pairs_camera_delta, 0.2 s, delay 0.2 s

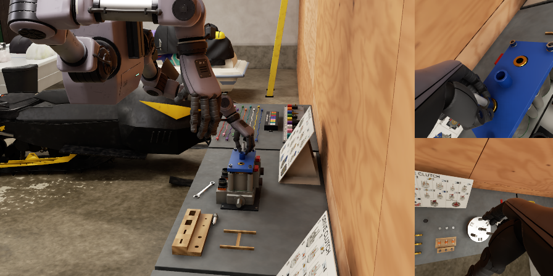R -29 -51 1050, -33 75 58, 62 63 -46, 96, tips 15 -12 123, 26 105 124, 5 106 125, -16 106 122, -40 102 103. L 161 56 2107, 2 94 34, -83 -18 53, 15, tips 15 -31 124, 22 -62 125, 5 -60 124, -12 -42 56, -28 -39 51. Base. Camera 1753, -2 -94 -33

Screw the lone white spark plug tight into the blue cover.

R: position x=+0 y=+0 z=+0 thumb thumb_x=+0 thumb_y=+0 thumb_z=+0 | L: position x=+0 y=-1 z=+0 rotation rx=+0.8 ry=+44.4 rz=+15.9 grip=-14 thumb thumb_x=+0 thumb_y=-7 thumb_z=-2 index index_x=+0 index_y=+5 index_z=-1 middle middle_x=+0 middle_y=+4 middle_z=-2 ring ring_x=+0 ring_y=-1 ring_z=+0 little little_x=+0 little_y=-1 little_z=+0 | base forward=+0 left=+0 turn_left=+0.0
